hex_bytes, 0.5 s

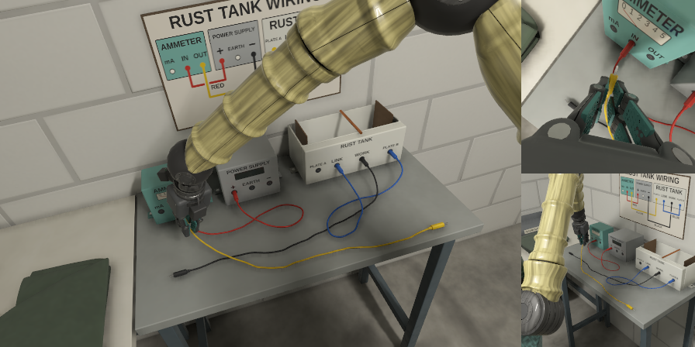R -242 600 559, -30 93 21, 79 12 60, 10. Camera 1503, -7 64 77, 99 11 0

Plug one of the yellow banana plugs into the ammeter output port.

7AA91B8966385C1B33FFE
